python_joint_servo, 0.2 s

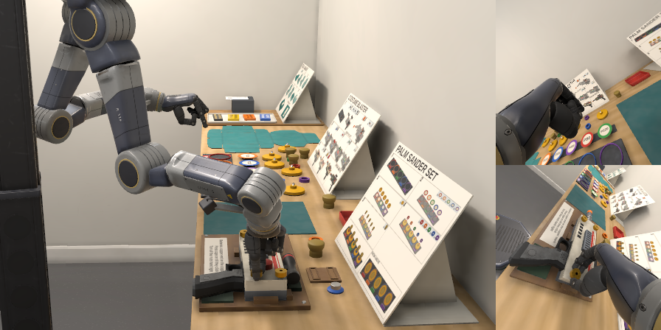R joints 46 21 10 68 29 -108 -118, 346 -412 62, 1 0 -100, 38 92 1, 16, tips 15 31 124, 24 63 125, 5 62 124, -10 43 55, -22 42 51. L joints 21 -21 20 112 80 -56 -78, 409 275 220, 62 -16 -76, -74 20 -64, 0, tips 21 -44 80, 17 -48 124, 6 -44 74, -10 -40 66, -22 -39 59. Torso joints 797. Base. Camera -38 -1516 614, 30 91 -27, 95 -31 1
right.servo_j([0.810, 0.366, 0.174, 1.185, 0.506, -1.879, -2.068])
right.gripper.move(0.016)
right.move_thumb(0.015, 0.031, 0.124)
right.move_index(0.024, 0.063, 0.125)
right.move_middle(0.005, 0.062, 0.124)
right.move_ring(-0.010, 0.043, 0.055)
right.move_little(-0.022, 0.042, 0.051)
left.servo_j([0.362, -0.362, 0.354, 1.961, 1.391, -0.981, -1.363])
left.gripper.move(0.000)
left.move_thumb(0.021, -0.044, 0.080)
left.move_index(0.017, -0.048, 0.124)
left.move_middle(0.006, -0.044, 0.074)
left.move_ring(-0.010, -0.040, 0.066)
left.move_little(-0.022, -0.039, 0.059)
torso.move(0.797)
base.move(0.000, 0.000, 0.000)

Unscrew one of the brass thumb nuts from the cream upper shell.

right.servo_j([0.814, 0.401, 0.142, 1.138, 0.477, -1.926, -2.153])
right.gripper.move(0.018)
right.move_thumb(0.015, 0.030, 0.124)
right.move_index(0.023, 0.066, 0.125)
right.move_middle(0.005, 0.065, 0.124)
right.move_ring(-0.010, 0.044, 0.055)
right.move_little(-0.022, 0.041, 0.052)
left.servo_j([0.364, -0.365, 0.357, 1.962, 1.395, -0.984, -1.366])
left.move_thumb(0.021, -0.044, 0.081)
left.move_index(0.017, -0.048, 0.125)
left.move_middle(0.006, -0.044, 0.075)
left.move_little(-0.022, -0.039, 0.060)
